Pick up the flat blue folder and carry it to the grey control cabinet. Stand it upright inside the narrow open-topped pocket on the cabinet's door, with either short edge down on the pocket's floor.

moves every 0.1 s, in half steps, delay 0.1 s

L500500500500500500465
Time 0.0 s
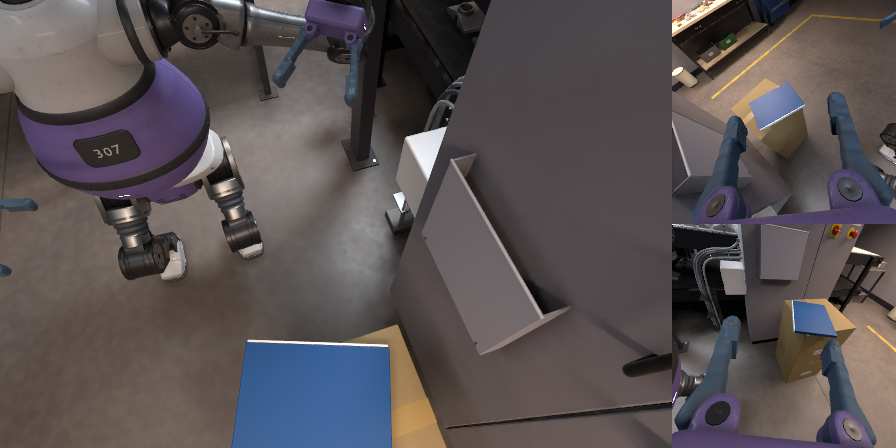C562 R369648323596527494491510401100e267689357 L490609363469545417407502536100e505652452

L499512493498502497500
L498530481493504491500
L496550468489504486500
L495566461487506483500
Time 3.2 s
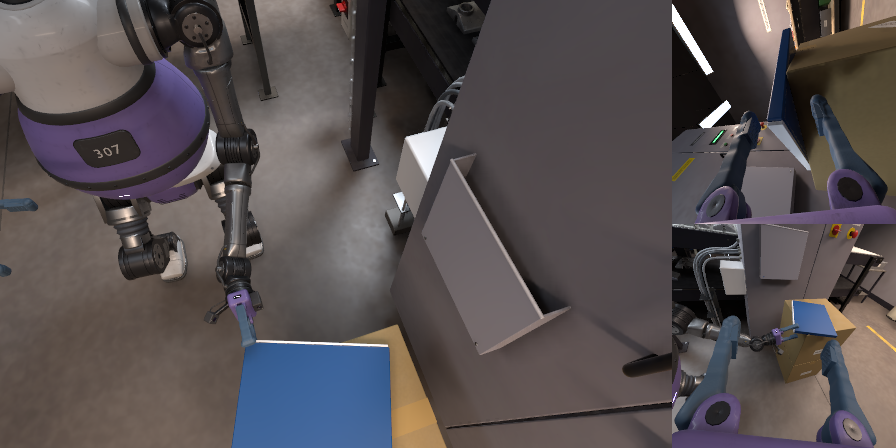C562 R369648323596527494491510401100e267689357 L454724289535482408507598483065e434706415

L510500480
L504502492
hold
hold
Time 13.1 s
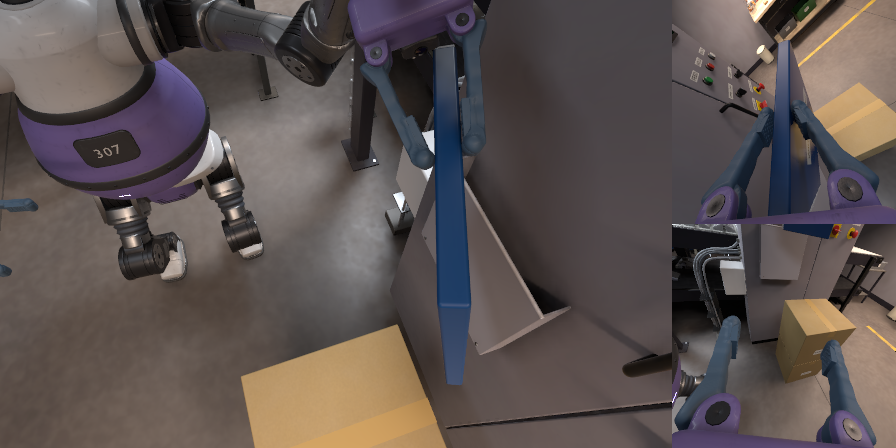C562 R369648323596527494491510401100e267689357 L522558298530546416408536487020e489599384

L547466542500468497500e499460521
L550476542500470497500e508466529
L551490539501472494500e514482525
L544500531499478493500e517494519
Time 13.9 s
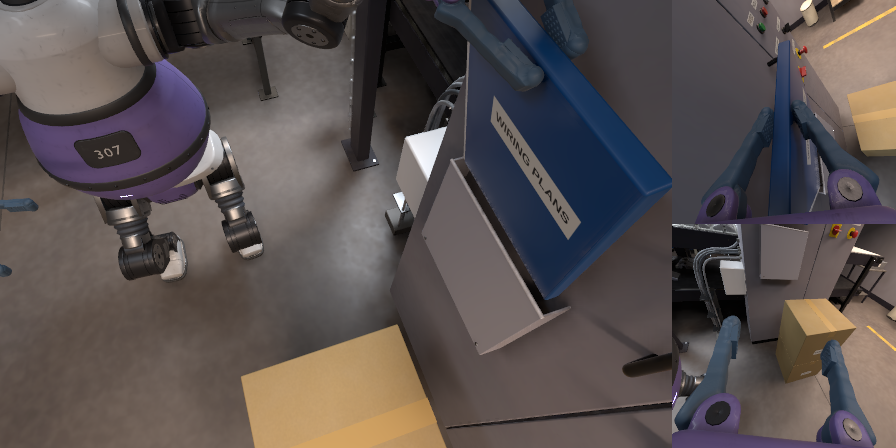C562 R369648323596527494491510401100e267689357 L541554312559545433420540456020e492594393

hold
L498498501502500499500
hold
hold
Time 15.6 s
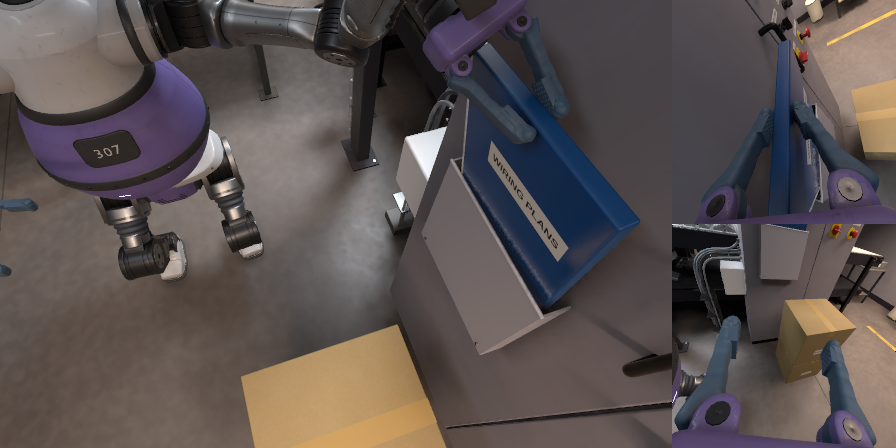C562 R368648323596527494491510401100e267689357 L550577315559546433419533452020e504614403

L543590517500480500500
L531598511500482497500
L521600507503484498500
L515598506504486499500
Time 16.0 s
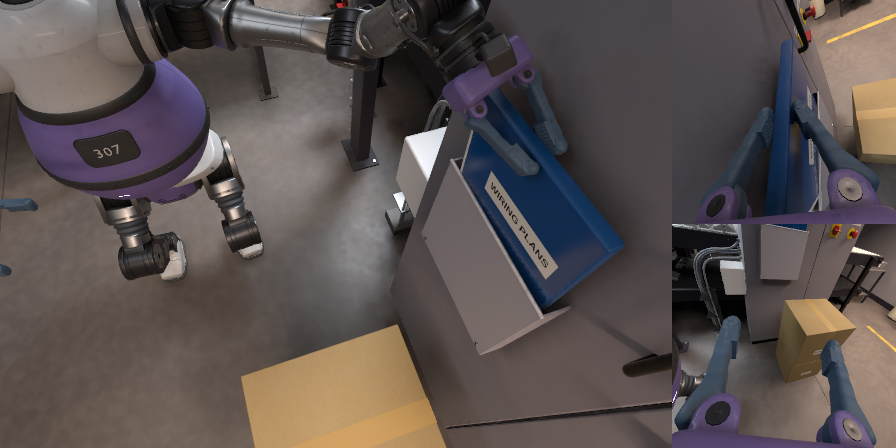C562 R369648323596527494491510401100e267689357 L558597318559546434420528447022e508625413

L511594504502488499500
L507582502
L504564502503490498500
L501548502
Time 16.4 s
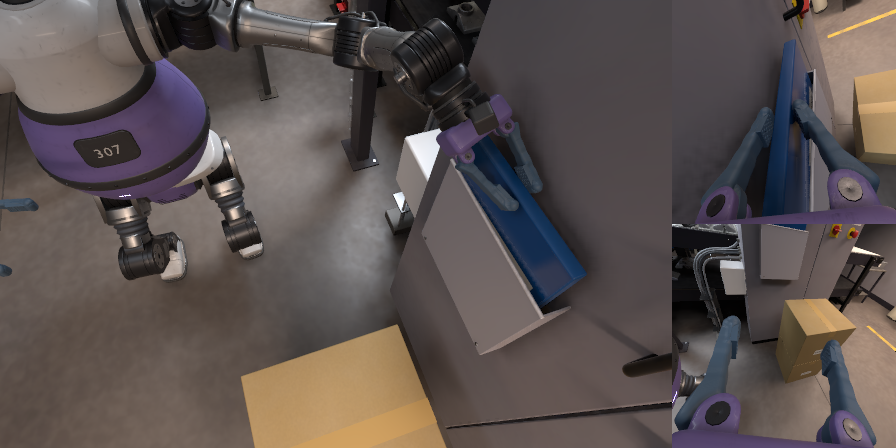C562 R369648323596527494491510401100e267689357 L560616319559547435420526446023e510632421

L500536500
L500526500
L497518500
L496508498
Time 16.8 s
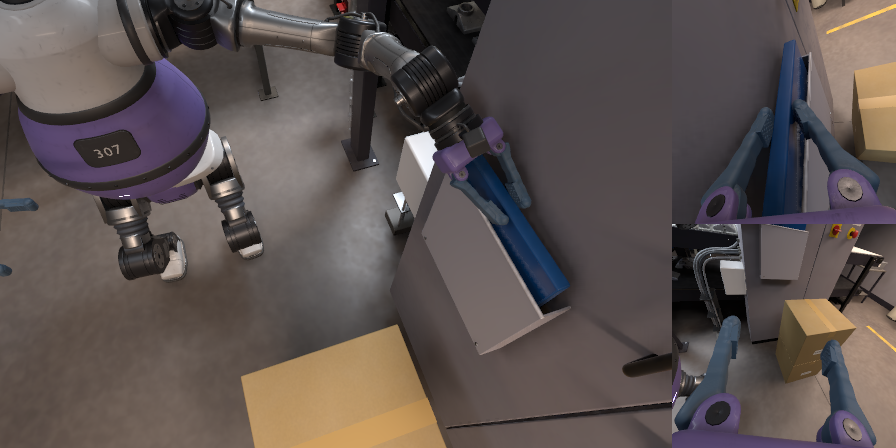C562 R369648323596527494491510401100e267689357 L561624319559548435420526446023e510634424

L498506497502490496500
hold
hold
L498508497503490498510
L498508497502490496509
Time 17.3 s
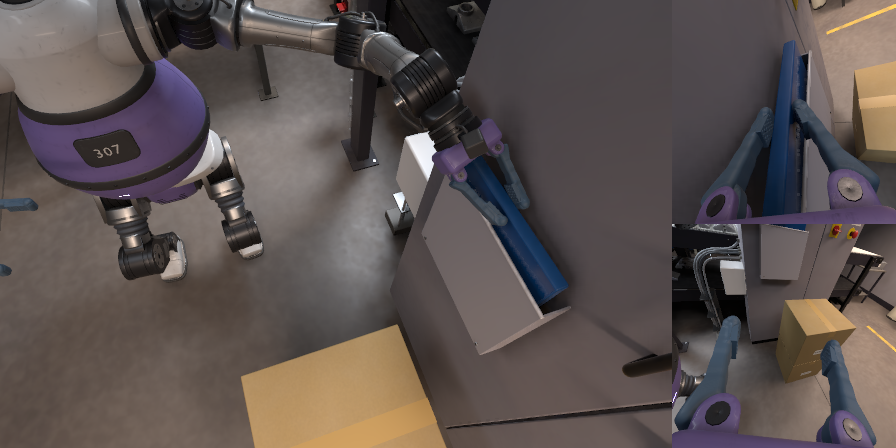C562 R369648323596527494491510401100e267689357 L561624319559548435420526446024e510634424

hold
L500502497502494499500
L496492498
L494478499
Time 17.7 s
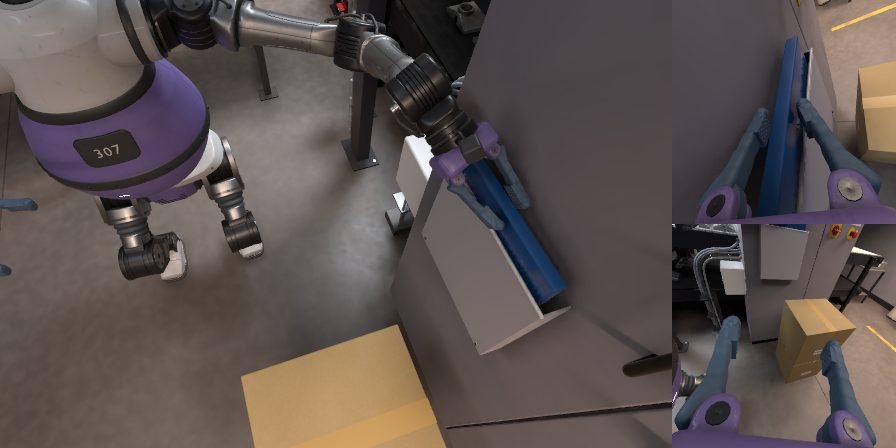C562 R369648323596527494491510401100e267689357 L560624319562548438422527444032e510634423

L490456503
L486438508
L474434515500500497500
L456442521501500494500
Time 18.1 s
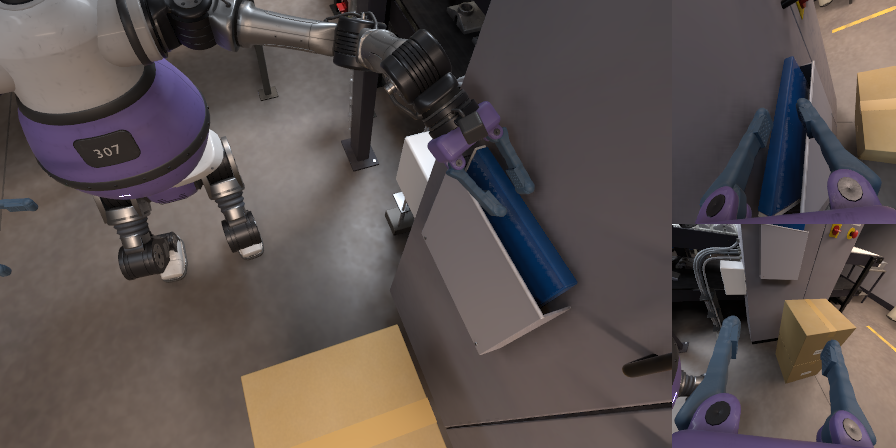C562 R369648323596527494491510401100e267689357 L556612321562547438422528444032e510631421

L437456526501500492500
L420470527503500490500
L408484525505500491500
L406492522505500491500
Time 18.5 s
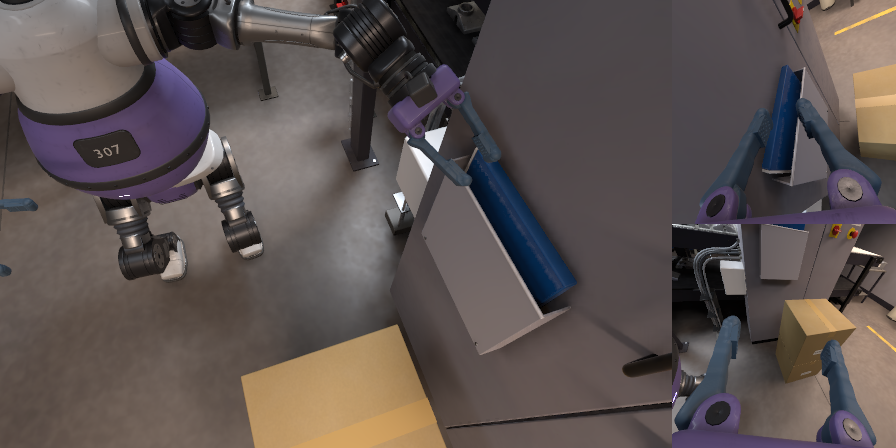C562 R369648323596527494491510401100e267689357 L539605327566544439425535444032e510629424

L421496518504498492500
L441500512502500493500
L465502507502500496500
L487502503
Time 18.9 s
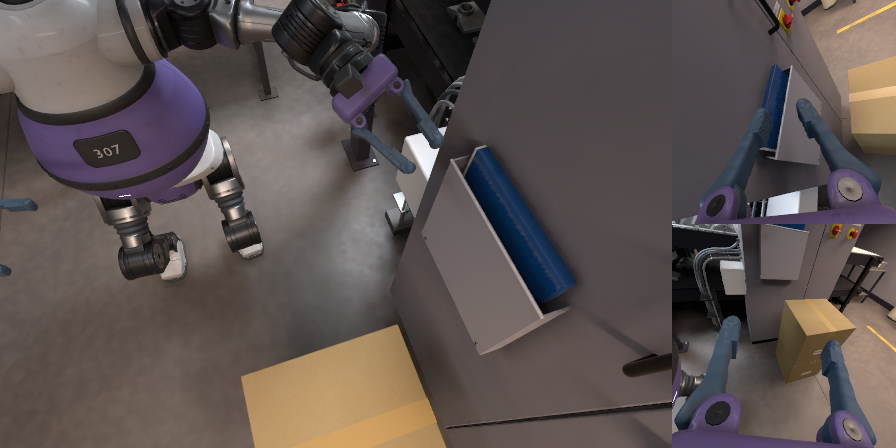C562 R369648323596527494491510401100e267689357 L526604330568541440427540444032e510629424

hold
hold
hold
hold
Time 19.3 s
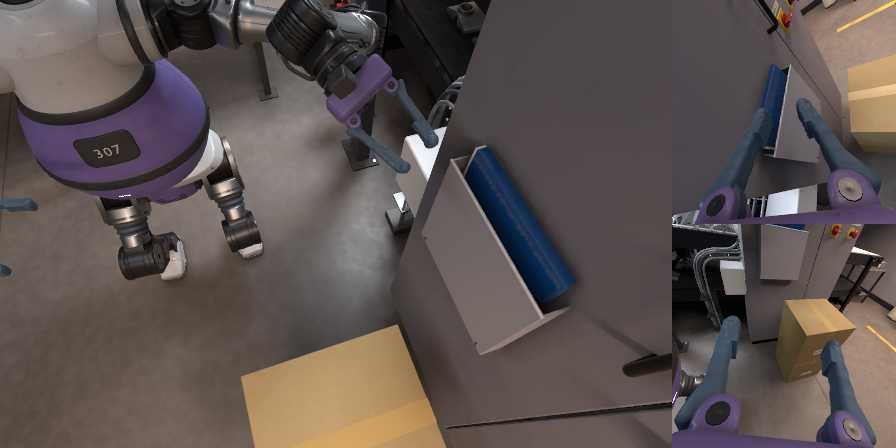C562 R369648323596527494491510401100e267689357 L525605330568541440427540445032e510629423

hold
hold
hold
hold
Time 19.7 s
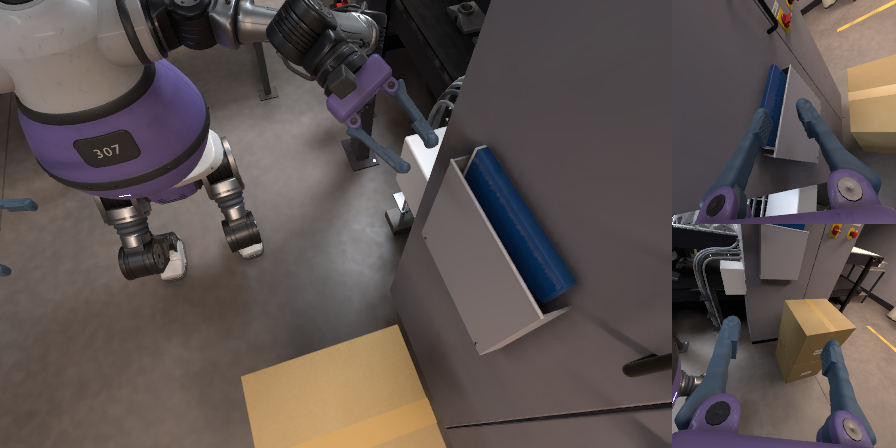C562 R369648323596527494491510401100e267689357 L525605330568542440427540445032e510629423

hold
hold
hold
hold
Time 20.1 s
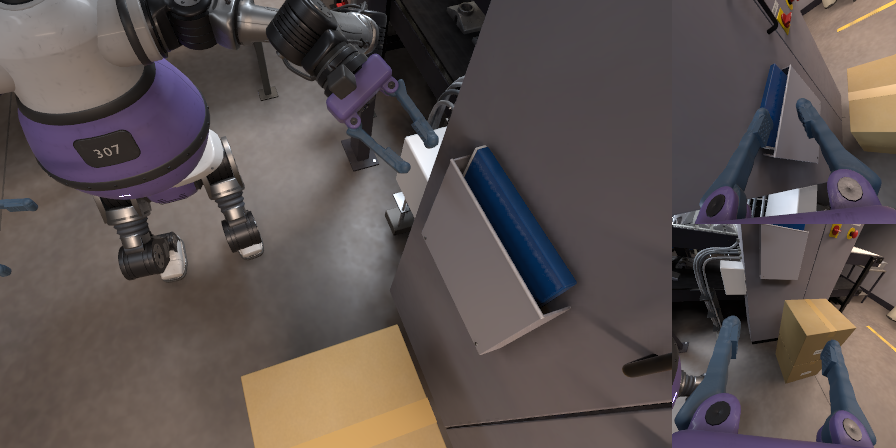C562 R369648323596527494491510401100e267689357 L525605330568542440427540445032e510629423

done
